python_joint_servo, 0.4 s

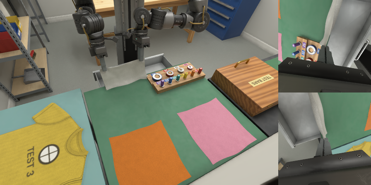R joints -21 -2 -6 126 -36 -90 -67, 305 -161 916, 26 9 -96, 92 29 27, 2. L joints 10 17 -77 120 -12 -102 19, 242 34 916, 29 -1 -96, -91 -33 -27, 2. Torso joints 945. Base. Camera 892 -68 1406, -64 10 -76, 12 99 2
right.servo_j([-0.368, -0.026, -0.102, 2.199, -0.631, -1.563, -1.170])
right.gripper.move(0.002)
left.servo_j([0.183, 0.292, -1.349, 2.094, -0.208, -1.776, 0.325])
left.gripper.move(0.002)
torso.move(0.945)
base.move(0.000, 0.000, 0.000)

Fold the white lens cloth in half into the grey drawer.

right.servo_j([-0.397, -0.025, -0.094, 2.219, -0.629, -1.561, -1.180])
right.gripper.move(0.003)
left.servo_j([0.180, 0.288, -1.373, 2.099, -0.213, -1.784, 0.354])
left.gripper.move(0.003)
